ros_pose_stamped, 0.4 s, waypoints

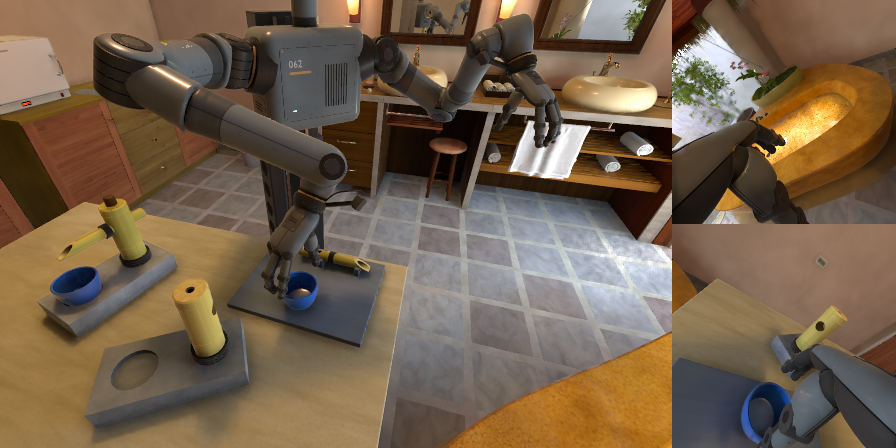R 488 -246 93, 0 0 -100, 35 -94 0, 92, tips 17 -7 124, 28 101 125, 6 101 125, -13 40 66. L 501 342 288, 0 0 -100, -100 0 0, 96, tips 17 13 122, 29 -106 123, 6 -107 125, -18 -107 121. Base. Camera 930 -415 553, -70 41 -58, 50 87 1
right_pose: {position: {x: 0.4880, y: -0.2460, z: 0.0927}, orientation: {x: 0.984, y: 0.175, z: 0.002, w: 0.002}}
right_gripper: {position: 0.0916}
right_thumb: {thumb_x: 0.0166, thumb_y: -0.0075, thumb_z: 0.1235}
right_index: {index_x: 0.0285, index_y: 0.1006, index_z: 0.1250}
right_middle: {middle_x: 0.0056, middle_y: 0.1007, middle_z: 0.1248}
right_ring: {ring_x: -0.0131, ring_y: 0.0403, ring_z: 0.0663}
left_pose: {position: {x: 0.5009, y: 0.3420, z: 0.2878}, orientation: {x: 0.707, y: -0.707, z: 0.000, w: 0.001}}
left_gripper: {position: 0.0960}
left_thumb: {thumb_x: 0.0168, thumb_y: 0.0126, thumb_z: 0.1220}
left_index: {index_x: 0.0291, index_y: -0.1060, index_z: 0.1235}
left_middle: {middle_x: 0.0056, middle_y: -0.1069, middle_z: 0.1246}
left_ring: {ring_x: -0.0180, ring_y: -0.1070, ring_z: 0.1210}
base: {forward: 0.0000, left: 0.0000, turn_left: 0.000}

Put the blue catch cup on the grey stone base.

right_pose: {position: {x: 0.4872, y: -0.2454, z: 0.0901}, orientation: {x: 0.985, y: 0.175, z: 0.002, w: 0.001}}
right_gripper: {position: 0.0913}
right_thumb: {thumb_x: 0.0167, thumb_y: -0.0074, thumb_z: 0.1238}
right_index: {index_x: 0.0288, index_y: 0.1002, index_z: 0.1251}
right_middle: {middle_x: 0.0056, middle_y: 0.1012, middle_z: 0.1248}
right_ring: {ring_x: -0.0132, ring_y: 0.0403, ring_z: 0.0664}
left_pose: {position: {x: 0.5006, y: 0.3419, z: 0.2879}, orientation: {x: 0.707, y: -0.707, z: 0.000, w: 0.001}}
base: {forward: 0.0000, left: 0.0000, turn_left: 0.001}
